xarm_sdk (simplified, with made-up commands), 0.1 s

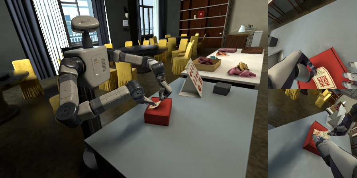R 511 -158 132, 0 -8 -100, 7 99 -8, 30, tips 56 104 74, 27 143 97, 4 153 102, -17 145 98, -40 123 85. L 583 30 143, -37 -6 -93, -89 -26 37, 0, tips 16 -39 124, 17 -49 125, 6 -45 63, -10 -43 56, -22 -41 51. Base. Camera 787 -787 597, -41 82 -40, 91 42 -8
right.set_servo_cartesian([511.2, -157.7, 131.6, -175.1, 0.1, 175.8])
right.set_gripper_position(262)
right.move_thumb(55.8, 103.9, 74.1)
right.move_index(26.9, 143.5, 96.8)
right.move_middle(4.3, 153.3, 101.8)
right.move_ring(-17.3, 144.7, 97.6)
right.move_little(-40.3, 122.6, 85.4)
left.set_servo_cartesian([582.7, 30.4, 142.8, 158.1, 2.3, -74.4])
left.set_gripper_position(0)
left.move_thumb(15.8, -39.5, 123.6)
left.move_index(17.5, -49.3, 124.5)
left.move_middle(6.2, -45.1, 62.7)
left.move_ring(-9.7, -43.3, 55.6)
left.move_little(-21.9, -41.3, 51.1)
base.move(0.0, 0.0, 0.0)

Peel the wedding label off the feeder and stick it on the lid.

right.set_servo_cartesian([511.1, -157.9, 131.3, -175.2, 0.1, 175.8])
right.set_gripper_position(264)
right.move_thumb(55.8, 103.9, 74.0)
right.move_index(26.7, 143.6, 97.0)
right.move_middle(4.0, 153.0, 102.3)
right.move_ring(-17.4, 143.9, 98.2)
right.move_little(-40.2, 122.8, 85.7)
left.set_servo_cartesian([587.7, 30.8, 127.2, 158.3, 2.2, -74.4])
left.move_thumb(19.4, -54.3, 117.9)
left.move_index(20.0, -33.2, 116.7)
left.move_ring(-9.8, -42.7, 55.8)
left.move_little(-21.4, -41.1, 51.6)
base.move(0.0, 0.1, 0.0)
